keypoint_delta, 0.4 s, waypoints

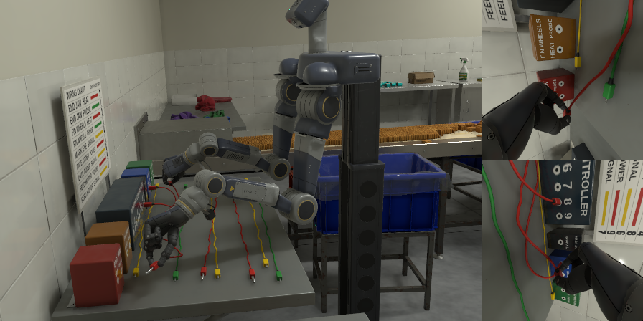R -296 506 1676, -32 71 63, -90 -1 -44, 2, tips 15 35 124, 16 58 125, 7 45 62, -10 42 56, -22 42 51. L -232 507 1014, -14 66 -73, 96 -8 -25, 3, tips 16 -34 124, 17 -57 125, 6 -46 63, -10 -43 56, -22 -42 51. Base. Camera 589, -1 25 97, 100 5 0

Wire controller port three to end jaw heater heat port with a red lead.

R527481434453499475466499471t502515495i503486495m500500500r500500500l500500500 L518484492454494504466496511t502485495i502515494m500500500r500500500l500500500 B500500500
